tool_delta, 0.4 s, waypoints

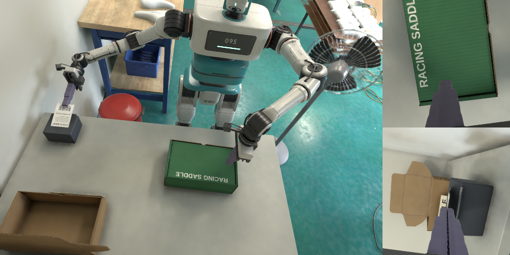R -477 878 701, -3 18 -98, 1 98 18, 0. L 259 819 423, -11 99 -3, 8 4 100, 0. Base. Camera 1781, 10 81 57, 99 -12 0

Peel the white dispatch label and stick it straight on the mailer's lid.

R486440487498497499499 L500500500 B500500500
